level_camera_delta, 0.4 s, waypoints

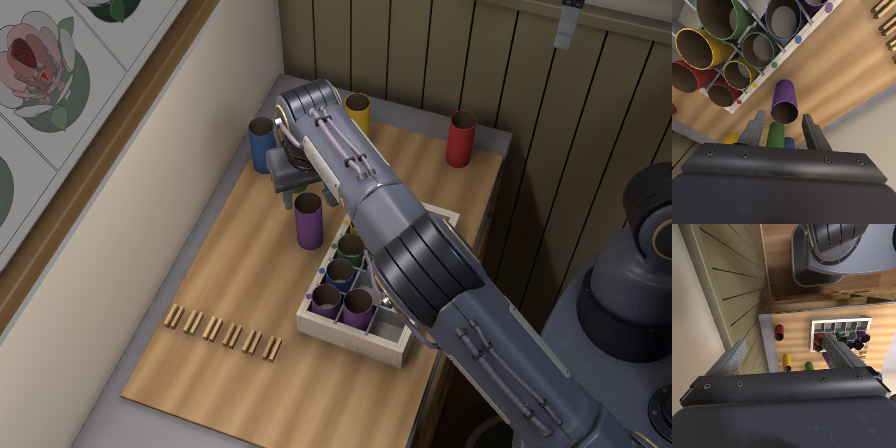R 299 782 890, -1 100 0, -35 0 -94, 110. L -56 1055 798, -5 99 15, -95 0 -32, 53. Base. Camera 1183, -1 82 58, 100 1 0

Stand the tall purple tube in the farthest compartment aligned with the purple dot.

R499501500500499499500 L500522500 B500500500
